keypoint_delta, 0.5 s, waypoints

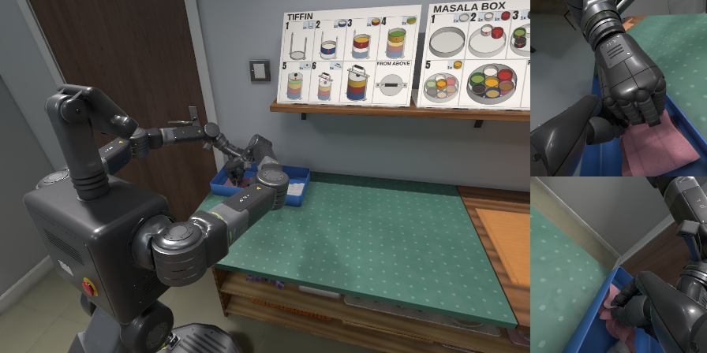R -171 668 977, -8 99 10, -96 -10 26, 0, tips 13 37 125, 20 51 126, 4 53 126, -13 48 122, -27 49 109. L -156 668 1053, 8 99 -8, -98 9 17, 0, tips 15 -47 125, 24 -53 126, 3 -45 124, -12 -47 122, -28 -49 109. Base. Camera 1509, -4 55 83, 100 7 0

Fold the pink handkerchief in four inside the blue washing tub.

R499497501499500499499500499t504525490i499487495m501493496r500499500l500500500 L497495502503500500503500500t503479492i496517493m501503499r500500500l500500500 B500500500
